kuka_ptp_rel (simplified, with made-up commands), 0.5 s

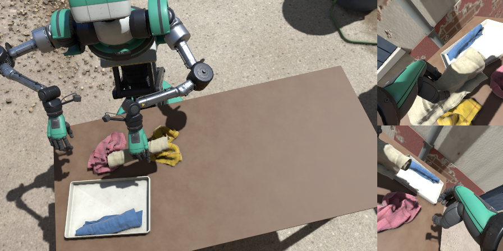R joints 101 74 -88 129 55 -68 61, 503 -229 994, 14 0 -99, 99 1 14, 40, tips 15 19 124, 21 74 125, 4 74 125, -13 74 122, -28 77 109. L joints 78 29 -64 100 39 -88 59, 585 55 974, 6 0 -100, -100 0 -6, 26, tips 19 -15 125, 20 -58 126, 3 -54 127, -12 -52 122, -28 -88 109. Torso joints 229. Base. Camera 1032 304 2154, -42 -3 -91, 9 99 -7

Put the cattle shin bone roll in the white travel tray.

R: PTP_REL {A1 -0.03, A2 0.08, A3 -0.02, A4 -0.06, A5 0.03, A6 0.12, A7 -0.08}
R: GRIP(39.8)
L: PTP_REL {A1 0.04, A2 -0.12, A3 -0.04, A4 -0.12, A5 -0.03, A6 -0.02, A7 0.00}
L: GRIP(11.1)
SET_base({forward 0.3, left -6.9, turn_left -0.10})
